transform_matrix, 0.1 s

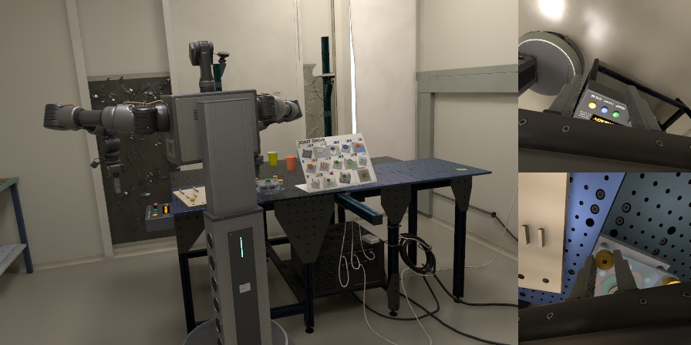R 463 -375 75, -1 0 -100, 41 -91 0, 24. L 406 363 148, -1 -1 -100, 100 0 -1, 60. Base. Camera -1589 568 574, 89 -42 -20, -44 -90 -7
right matrix: 0.913 0.407 -0.005 0.463 0.407 -0.913 -0.002 -0.375 -0.006 0.000 -1.000 0.075; gripper: 0.024
left matrix: -0.001 1.000 -0.010 0.406 1.000 0.001 -0.013 0.363 -0.013 -0.010 -1.000 0.148; gripper: 0.060
base: 0.000 0.000 0.000

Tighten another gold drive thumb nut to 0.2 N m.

right matrix: 0.997 -0.075 -0.002 0.463 -0.075 -0.997 0.001 -0.374 -0.002 -0.001 -1.000 0.075; gripper: 0.013
left matrix: -0.001 1.000 -0.011 0.407 1.000 0.001 -0.013 0.364 -0.013 -0.011 -1.000 0.148
